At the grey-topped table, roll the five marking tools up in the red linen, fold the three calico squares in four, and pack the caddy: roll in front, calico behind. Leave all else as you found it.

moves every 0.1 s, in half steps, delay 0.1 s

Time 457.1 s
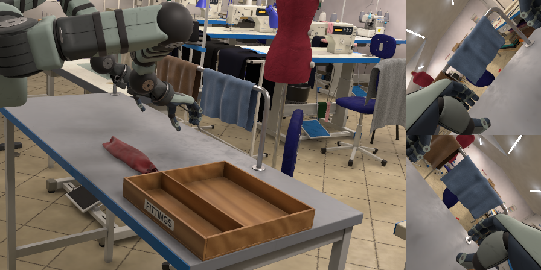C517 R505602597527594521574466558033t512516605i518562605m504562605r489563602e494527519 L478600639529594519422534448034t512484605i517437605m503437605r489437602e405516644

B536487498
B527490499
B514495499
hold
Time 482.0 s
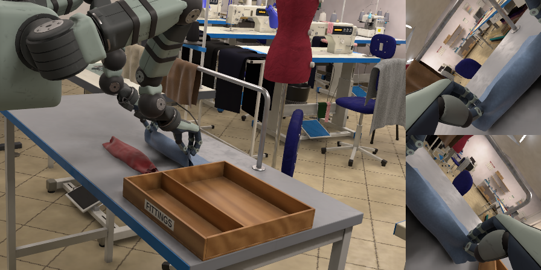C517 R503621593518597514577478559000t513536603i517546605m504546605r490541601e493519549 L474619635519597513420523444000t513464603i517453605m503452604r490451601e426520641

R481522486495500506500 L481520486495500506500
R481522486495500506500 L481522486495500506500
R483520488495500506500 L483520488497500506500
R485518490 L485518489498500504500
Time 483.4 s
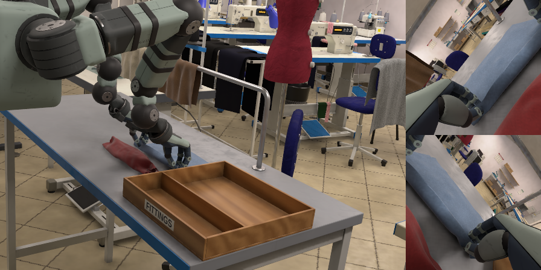C517 R496630588510599508579487560000t513536603i518546605m504546605r490541601e493524551 L468628631511599507419513443000t513464603i517453605m503452604r490451601e428525641

Rt500495501i500502500m500503501r500508501 L496496496500500504500t501498499i500503499m500501500
R496498496498500504500t500494501i500502500 L496496496498500504500t500504501i500499500m500498501r500498501
R496498496498500504500t500490501i500506500m500506500r500509500 L496496496498500504500t500509502i500495501m500496502r500496501
R494496495496500504500t500495501i500503500m500502500r500503500 L494496495497498506500i500496501m500497501r500498501
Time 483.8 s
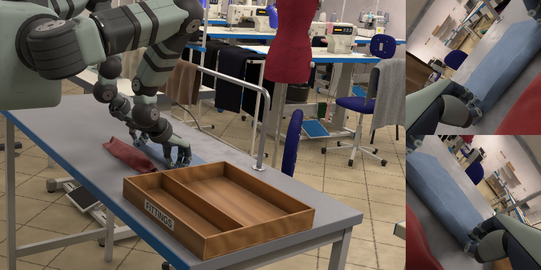C517 R496630587508599506579490560006t513530604i518549605m503549605r490549602e494523550 L468628630508599506418510443003t513467603i517452605m503451605r490450602e427524641

R494492495495500508500t500495500i500505500m500504500r500505500 L493492493495500508500t500509501i500494500m500495500r500496500
R494490495495500510500t500499500i500502500m500501500r500502500 L493490493493500509500t500503500i500499500m500499500r500499500
R494486495493500507500t500496500i500505500m500505500r500505500 L494486495493500509500t500504500i500496500m500496500r500496500
R494480497493500507500t500498500i500501500m500502500r500501500 L496480498495500508500t500502500i500499500m500499500r500498500
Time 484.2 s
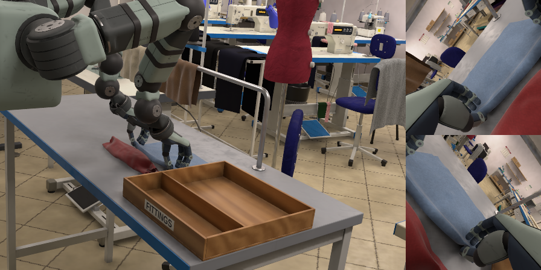C517 R495628586502600502579497561014t513526604i518553605m503553605r490553602e494520547 L466626629502600502418503442014t513474604i517447605m503447605r490447602e425520642

R498478500t500495500i500504500m500504500r500504500 L498480500t500504500i500496500m500496500r500496500
R500478500t500498500i500501500m500501500r500501500 L500480500t500502500i500499500m500499500r500499500
R500478500t500496500i500503500m500503500r500504500 L502478500t500504500i500496500m500496500r500497500
R500480502t500498500i500502500 L502480500
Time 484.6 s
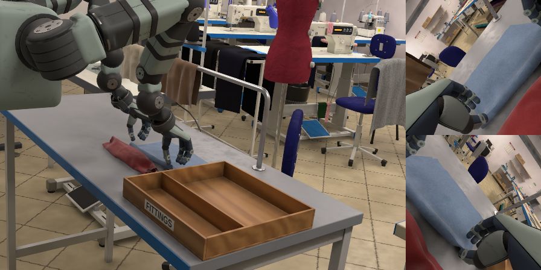C517 R495624586500600500580500561021t512523604i518556605m503556605r490556602e493515545 L466622629500600501418501442020t513477604i517444605m503444605r490444602e423516642

R500488500 L500488500i500498500
hold
hold
hold
R501496506500492500500t500499500i500501500m500501500 L500496498500506500500r500499500
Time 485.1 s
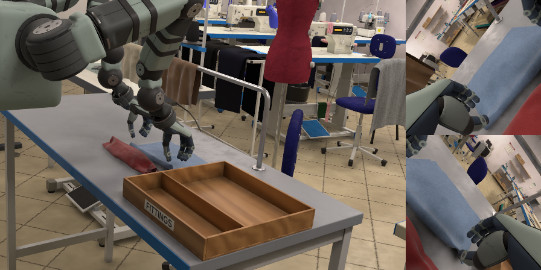C517 R495623587500600500580500561024t512521604i518558605m503558605r490559602e493514545 L467620629500600501418501442025t513479604i517442605m503442605r490442602e423515642

R503494512500484500500t500498500i500502500m500502500r500501500 L502494496500512500500t500501500i500499500m500499500
R508490521500474500500 L505492494500520500500
R510490525500468500500t500498500r500502500 L505492492500526500500t500502500i500498500m500498500r500498500
R511488529500464500500i500501500m500501500 L507492493500528500500
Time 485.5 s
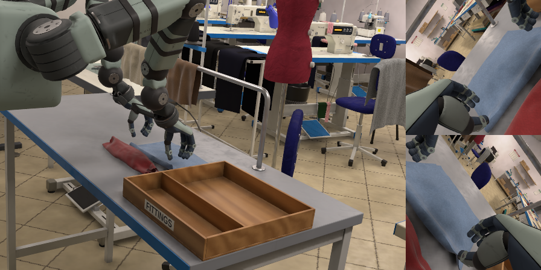C517 R497621590500600500570500571027t512520604i518559605m503559605r490559602e496513539 L468619629500600501412500452026t513480604i517441605m503441605r490441602e419514645

R511488529500464500500t500498500i500502500m500502500r500502500 L507492493500528500500t500502500i500498500e471504527
R511486529502464500500 L507490493500528500500i500499500
R511486527502464500500 L507490493498530500500t500502500i500499500m500499500r500499500
R510488523500466500500t500499500m500501500r500501500 L507490491498532500500i500499500
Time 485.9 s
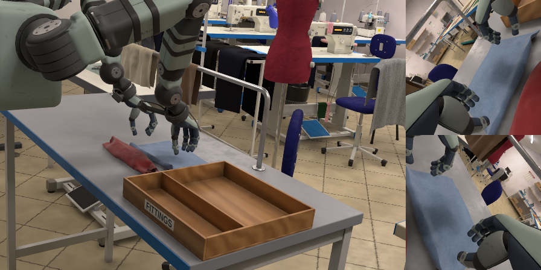C517 R499619597500600500549500587031t512518604i518561605m503561605r490561602e498513534 L469618627500600501404500472029t512482604i517440605m503440605r490439602e413514650

R508490523500470500500t500498500i500501500m500501500r500502500 L509490489500534498500i500498500m500498500r500498500
R506492521502472500500m500501500r500501500 L511490489500536498500t500501500
R504496520502472500500i500501500m500501500r500501500 L511492489500536500500t500502500m500498500r500498500
R504496520500472500500i500501500m500501500 L509494487500536500500i500499500
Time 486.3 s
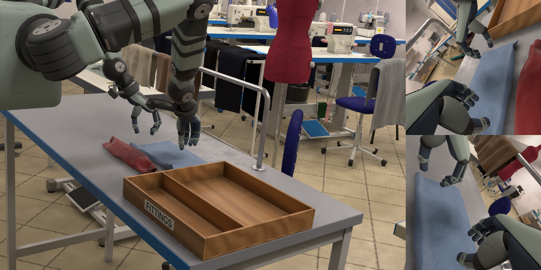C517 R501618602500600500528500596033t512516604i518562605m503562605r490563602e499514533 L472616625500600500400500497032t512483604i518438605m503438605r490438602e410514653

R502496520500472500500t501499500i500501500m500501500r500501500 L511496487500536500500i500499500
R500498522500472500500 L511498485498536500500
R500500522500472500500t500499500i500501500m500501500r500501500 L513500485498536500500t500501500i500499500m500499500r500499500
R500500524500470500500t500499500e505524513 L513502485500536500500
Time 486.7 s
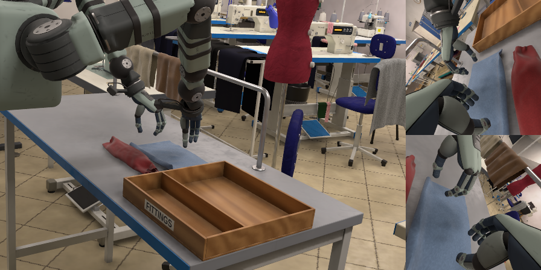C517 R502617607500600500507500600035t513516604i518563605m503563605r490564602e499516535 L475615622500600500403500524035t512484604i518437605m503437605r490437602e410516653

R498502522500470500500t500499500i500501500m500501500r500501500e503522514 L514502483500536500500i500499500r500499500
R496502522502468500500 L514504479500536500500
R494504524502468500500t500499500i500501500m500501500r500501500 L514504479500534500500t500501500i500499500m500499500r500499500
R493504527500466500500 L514504481500534500500
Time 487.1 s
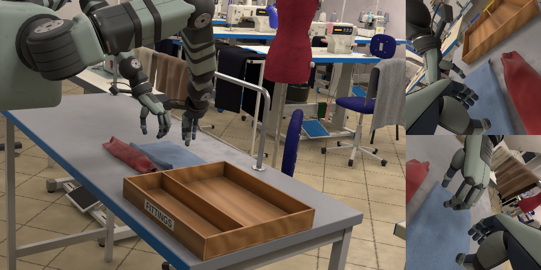C517 R502618612500600500484500599037t513515604i518564605m503564605r490564602e499520539 L478616619500600500413499549036t512485604i518436605m503436605r490436602e413517651

R493506527500464500500t500499500r500501500 L514506481498532498500
R493506527500464500500 L514506481498532498500
R494506525500464500500t500499500i500501500m500501500 L514506483500532500500t501501500i500499500r500499500
R496504522502470500500 L511504485500528500500
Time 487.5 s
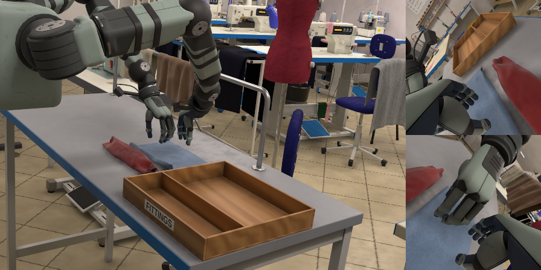C517 R501620619500600500458500591038t512514604i518565605m503565605r490565602e497526546 L482618615500600500428500569038t512486604i518435605m503435605r490435602e419520649

R496502518502476500500 L509504487500522500500
R495502514500482500500 L507502489500516500500
R495500510500488500500 L503500490500512500500
R496500504500494500500
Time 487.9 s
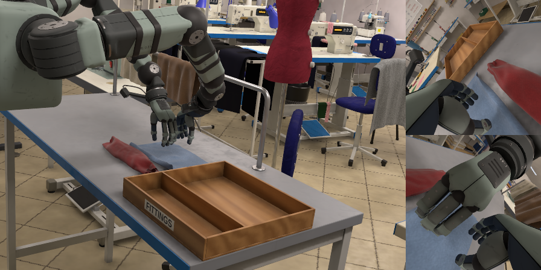C517 R500621622499600500443499582039t512514604i518565605m503566605r490565602e496530550 L484619613500600500440500580039t513486604i518435605m503435605r490434602e422522646

hold
hold
hold
R500504498 L498504498
R500510498 L498510498
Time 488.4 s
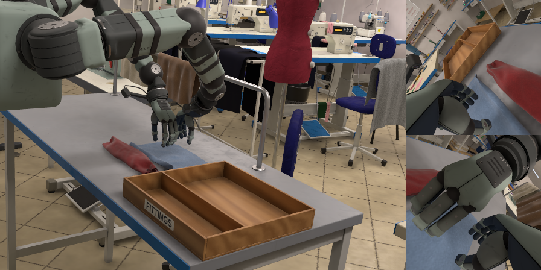C517 R500621623499600500442499581039t512514604i518565605m503566605r490565602e496531550 L484619612500600500441500581039t513486604i518435605m503435605r490434602e422522646

R498516498 L498518498
R498520496 L498522498
R498522496 L496522496
R498522496 L496522496e504524504
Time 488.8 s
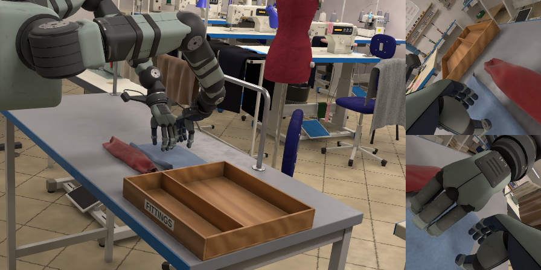C517 R500625623499600500442499581039t512514604i518565605m503566605r490565602e496534551 L484623612500600500441500581039t513486604i518435605m503435605r490434602e423525646

R498520498 L496520498
R498516498 L496516498
R496510498 L498512498
R496506498 L498508498
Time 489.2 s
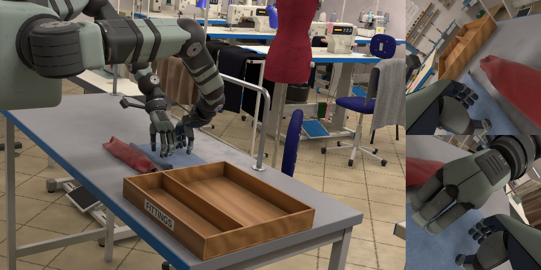C517 R500629622499600500442499581039t512514604i518565605m503566605r490565602e496537551 L483627612500600500441500581039t513486604i518435605m503435605r490434602e424528647

hold
R498500498
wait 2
R498500498 L498500498
R498504498 L498504498
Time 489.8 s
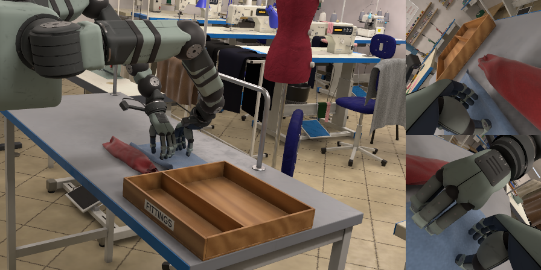C517 R500630622499600500442499581039t512514604i518565605m503566605r490565602e496538552 L483628612500600500441500581039t513486604i518435605m503435605r490434602e424529646

R498506500 L498508498
R498508500 L498510500
R498506498 L498508500
R498506498 L498508498
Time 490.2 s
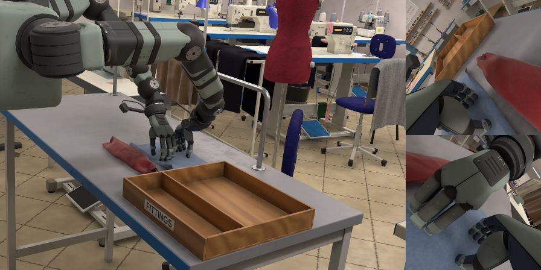C517 R500631622499600501442499581040t513513604i518565605m503565605r490565602e496539552 L483630612500600500441500581039t513486604i518435605m503435605r490434602e425530646

Lm501499500
L498508500
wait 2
Ri499500500 L498506500t499500501
hold
Lm500498501
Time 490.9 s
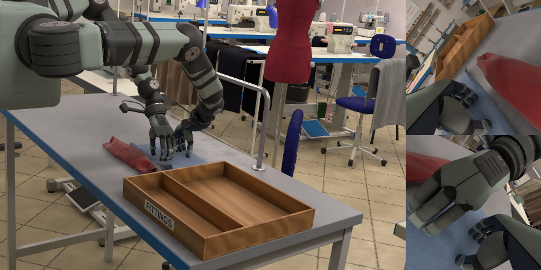C517 R500631622500600501441499581040t513513604i517565605m503565605r490565602e495539552 L484630612500600500441500581039t513487605i518435605m504435605r490434602e425530646

Rm501500500
Rt500500501 Lm500499500
hold
L496506500502500502500m499499500
Lt498500500
R498506496500500500500t500501500i501500500m499500500 L498506500
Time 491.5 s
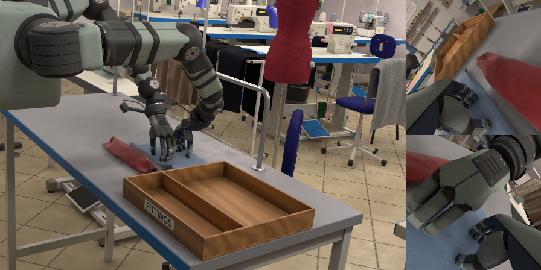C517 R500631623500600500441500581040t513513605i517565605m504565605r490565602e495539552 L483630612499600501441498581039t513486605i518435605m503434605r490434602e425530646

Lm500500501
Lt499500499
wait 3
Lt501500500
L496506500502500502500m500499501
hold
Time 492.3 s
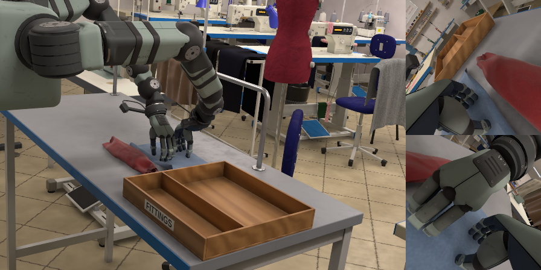C517 R500631622500600500441500581039t513513605i518565605m503565605r490565602e495539552 L484630612500600501441499581039t512487604i518435605m503435605r490434602e425530646

Rt500500499
hold
R498504498498500500500
R498504498t500501500i500499500m500499500r500499500 L498508500t500499500i500501500m500500501r500501500
R498506498t500505500i500497500r500496500 Lt500495500i500503500m500501500r500505500
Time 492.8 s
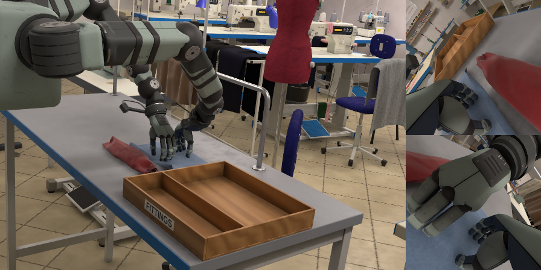C517 R500631623500600500441500581039t513513604i518565605m503565605r490565602e495539553 L484630611500600501441499581039t513486604i518435605m503435605r490434602e425530646

Rt501511499i500495500m500498500r500495500 Lt501489499i500506500m500503500r500506500
R500506496t501515498i500492499m500497500r500495500 L496508502t501486498i500508499m500504499
Rt501513498i500492499m500496500r500496500 Lt501488498i500508499m500504500r500504500
R500508496t500507499m500496500r500496500 Lt500494499m500504500r500504500
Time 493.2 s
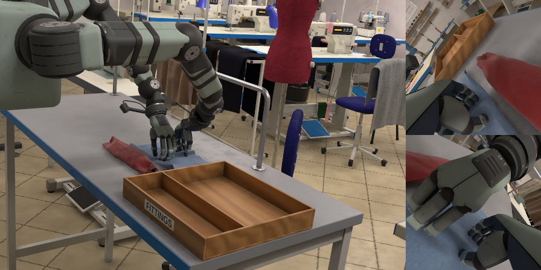C517 R500632623500600500441500581022t514526603i518559604m503561604r490560602e495539553 L484630611499600501441499581021t514474603i518441605m504439604r490440602e425530646

Rt500502500m500497500r500496500 Lt500499500i500503500r500504500
Rt499497501i500499500m500499500r500499500 Lt499503501i500500501m500500501r500501500
Rt499492502i500503501m500502501r500503500 L496508500t499508502i500497501m500498501r500497500
Rt499490502i500505501m500503501r500505500 Lt499510502i500495501m500497501r500494500
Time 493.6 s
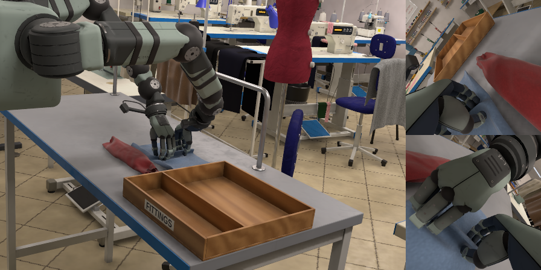C517 R500632623500600500441500581019t513526603i518557604m503559604r490558602e495539553 L484630611499600501441499581020t513475603i518444605m504442604r490443602e425530646

Rt499490501i500505501m500503501r500505500 Li500494501m500496501
Rt500490501i500505501m500503501 Lt500507501i500494501
Rt500491501i500505501m500503501 Lt500507501i500494501m500496501
Rt500493501m500503501 Li500494501
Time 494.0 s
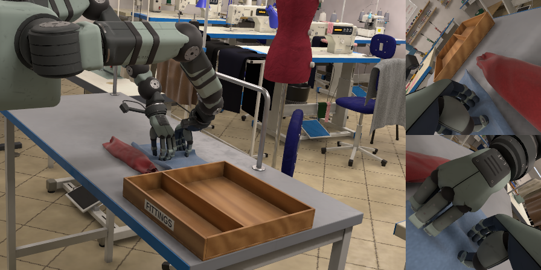C517 R500631623500600500441500581031t513517604i518560605m503561605r490562602e495539553 L484630611499600501441499581027t513480604i517441605m504440605r490438602e425530646

Rm500503501 Lt500507500i500493501
R498508496 L496508500m500497501
R498506496t500501500i500501500m500500501r500499500 Lt500504500i500495501m500498501r500501500
Rt501506499i500498500m500499500r500495500 L496508500500500500500t501500500i500498500r500502500
